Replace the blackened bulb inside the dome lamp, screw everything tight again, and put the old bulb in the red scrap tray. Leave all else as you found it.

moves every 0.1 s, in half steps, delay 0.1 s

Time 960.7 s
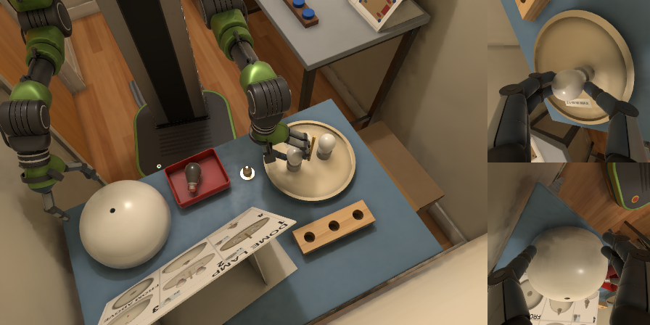C562 R385702331522597492533501594099t500441646i512558647m488558647e361656436 L521703357556582488420557517041t500530645i512472647m488473646e476654442

L506498512500654500500
L508500508502656500500
L508500506502648498500
L504500506500610498500
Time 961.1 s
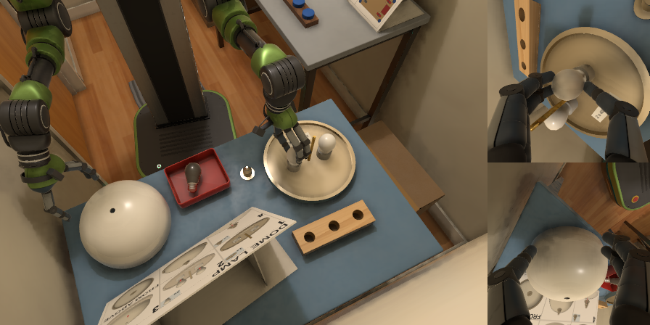C562 R385702331522597491533501594099t500441646i512558647m488558647e361656436 L522703357528582450459557571041t500530645i512471647m488473646e475655449

hold
hold
L496498502500510498500i500509497
hold
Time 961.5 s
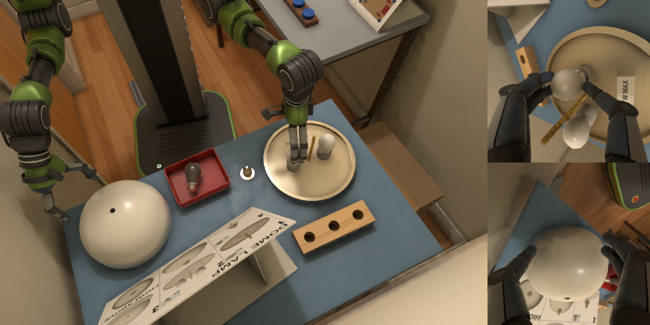C562 R385702330522597492533501594099t500441646i512558647m488558647e361656436 L522703358502582443496557582040t500529645i512471647m488472647e476655448

hold
hold
L498498502500530500500t500491498i500511497m500508498
L502498500500558500500t500486497i500515496m500512497
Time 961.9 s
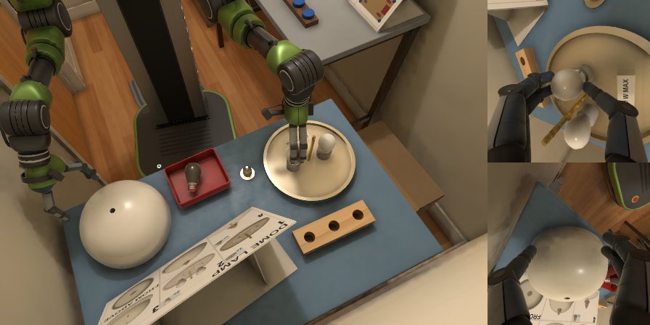C562 R385702331522597491533501594099t500441646i512558647m488558647e361656436 L522703358502582443497557582040t500529645i512471647m488472647e476655448

L504498500498582500500t500486496
L504498500498588500500
L502498500498566500500t500486496i500516495
L500498502498540498500i500517495m500508498
